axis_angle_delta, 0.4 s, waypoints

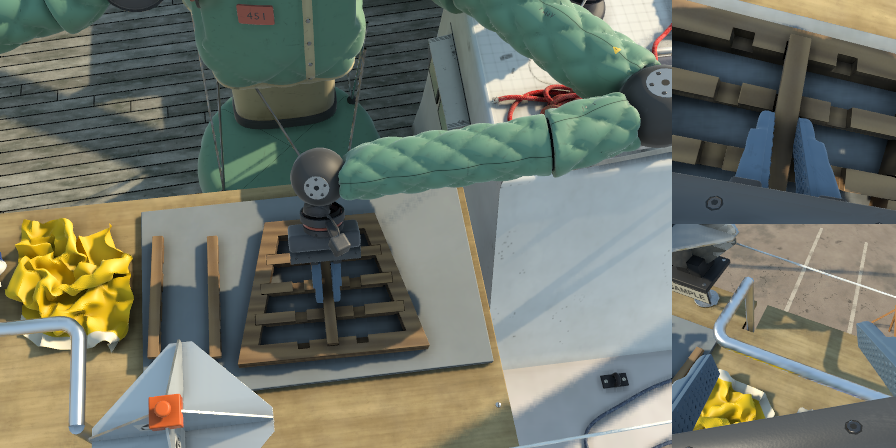R 622 -479 347, 81 19 -56, 42 -86 31, 110. L 659 19 52, 62 -2 -79, -3 -100 0, 17. Camera 1072 -35 1212, -42 7 -91, 13 99 1

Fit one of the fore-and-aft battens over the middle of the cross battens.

right position: 0.0 0.0 0.0; rotation: -0.49 -0.87 0.03 0.1
left position: 0.0 0.0 -1.4; gripper: 0.0
